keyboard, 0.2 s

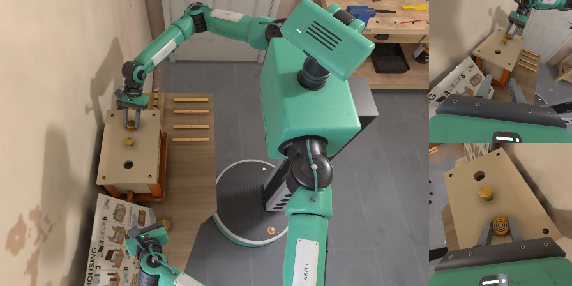R -289 1018 584, -15 78 -61, -97 0 23, 36. L -181 917 195, -29 53 79, 94 0 35, 40. Base. Camera 1283, 4 90 44, 100 -5 0

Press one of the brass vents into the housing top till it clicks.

R> r2 x36
